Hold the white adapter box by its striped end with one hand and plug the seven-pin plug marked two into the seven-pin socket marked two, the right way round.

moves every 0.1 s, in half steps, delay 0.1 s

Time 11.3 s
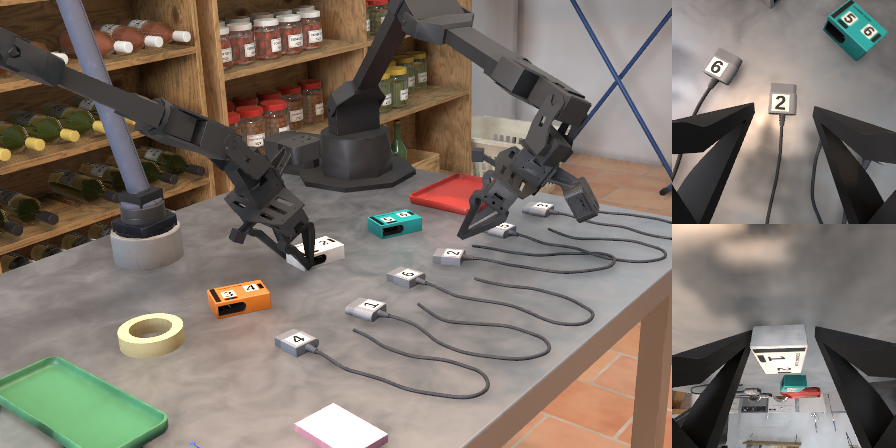C521 R481619520534590526449494586056 L537610521450585519536500593054

R521458501510500491500 L496490491488502494500
R522458499 L491516496491502496500
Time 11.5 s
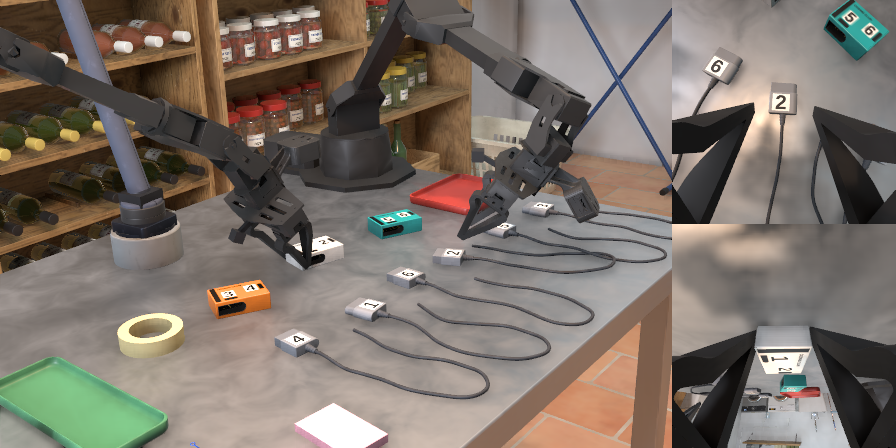C521 R481619521534590527449494586045 L537611521451585519536500593054

L486538501495504497500
R518458500508502492500 L484536502
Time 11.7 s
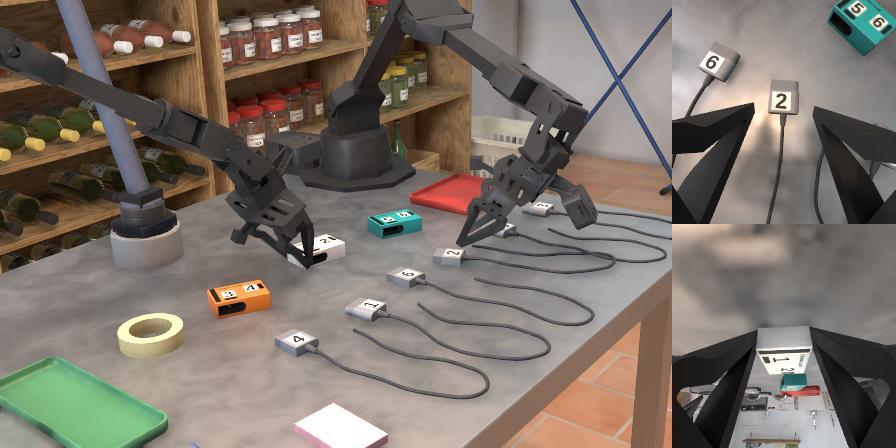C521 R482619520534590528449493586045 L536614521451585518536501593054

L484530502498502500472
L486518501
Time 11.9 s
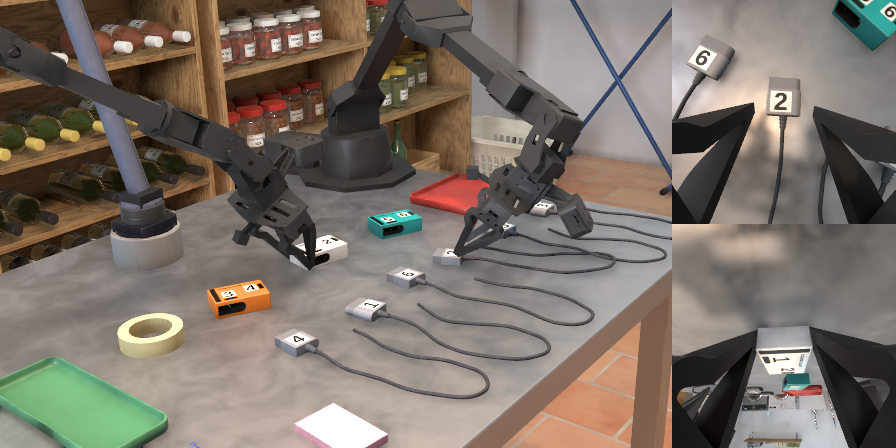C521 R482619520534590528449492586045 L535618521452586518537501593054

L490506500
L493498497498502500500
